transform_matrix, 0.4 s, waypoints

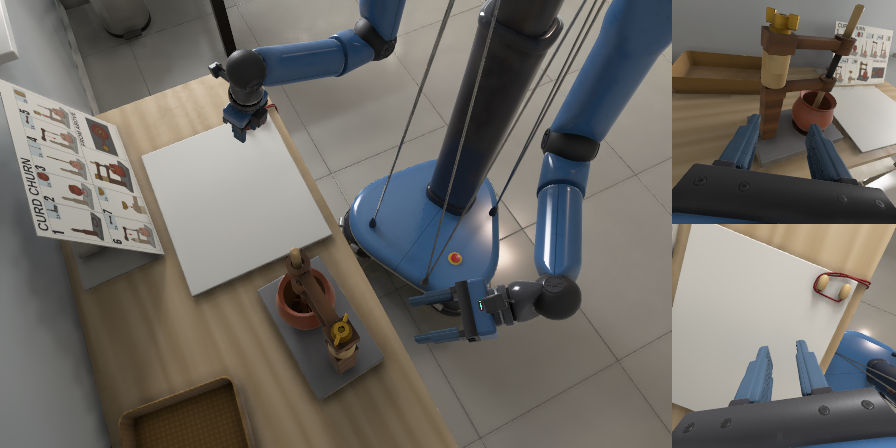R 418 -371 155, 2 -23 -97, -100 -9 0, 31. L 568 189 218, 63 -70 -35, -74 -67 0, 56. Base. Camera 822 216 1054, -34 -28 -90, -61 80 -2
right matrix: 0.084 -0.996 0.023 0.418 -0.969 -0.087 -0.231 -0.371 0.232 -0.003 -0.973 0.155; gripper: 0.031
left matrix: 0.231 -0.745 0.626 0.568 -0.265 -0.667 -0.696 0.189 0.936 -0.005 -0.352 0.218; gripper: 0.056
base: 0.000 0.000 0.000

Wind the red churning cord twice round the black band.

right matrix: -0.360 -0.932 -0.039 0.331 -0.926 0.362 -0.108 -0.426 0.115 -0.003 -0.993 0.095; gripper: 0.028
left matrix: 0.053 -0.561 0.826 0.579 -0.038 -0.828 -0.560 0.079 0.998 -0.001 -0.065 0.224; gripper: 0.034
